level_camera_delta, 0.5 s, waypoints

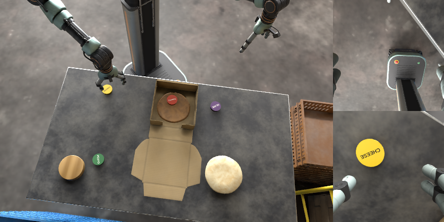R -232 1086 578, 1 100 0, 92 -1 39, 89, tips 0 -53 146, 12 53 147, -12 52 146. L 436 931 730, 0 100 0, -79 0 -61, 126, tips 0 75 145, 12 -74 147, -12 -74 147. Base. Camera 1172, 3 93 38, 100 -3 0

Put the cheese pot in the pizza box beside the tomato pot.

R461522507500500500501t500499500i500500500m500500500 L500500500500500500500 B500500500
